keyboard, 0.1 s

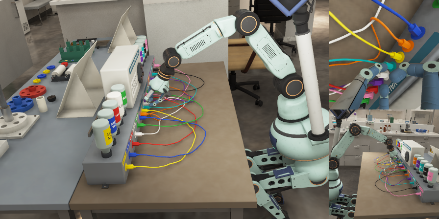R -128 705 1391, -47 88 3, -88 -47 6, 10, tips 0 0 146, 17 10 108, -17 10 108. Base. Camera 767, -4 47 88, 100 9 0

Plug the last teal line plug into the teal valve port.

> a1 r1
